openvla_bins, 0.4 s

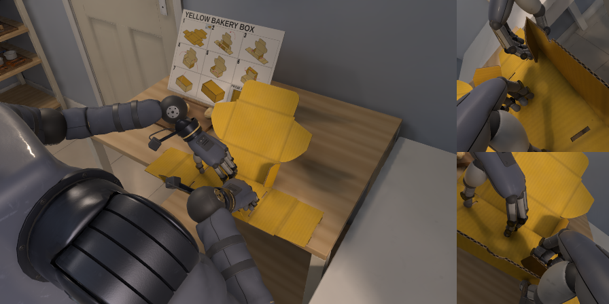R 11 140 882, 6 60 80, 53 -69 48, 23, tips 16 29 123, 21 67 124, 4 65 124, -12 64 122, -28 65 109. L -40 70 989, 13 67 73, -80 -36 48, 80, tips 13 0 124, 21 -97 125, 4 -93 125, -12 -89 121, -28 -91 109. Base. Camera 1500, -5 -75 -66

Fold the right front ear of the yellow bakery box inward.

128 128 128 128 128 128 12 128 127 128 128 127 129 128 127 128 128 126 128 128 126 128 128 128 128 128 128 128 210 128 128 128 128 128 128 128 128 128 128 128 128 128 128 128 128 128 128
